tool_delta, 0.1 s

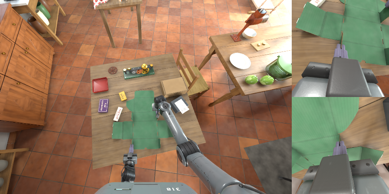R 100 927 224, 0 99 -14, 100 0 3, 2. L -112 928 -61, -2 64 77, 100 0 3, 2. Base. Head 0 69. Camera 986, 0 93 36, 100 0 0

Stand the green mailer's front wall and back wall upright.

R499500499500501500498 L502500500500497500498 B500500500 E501500
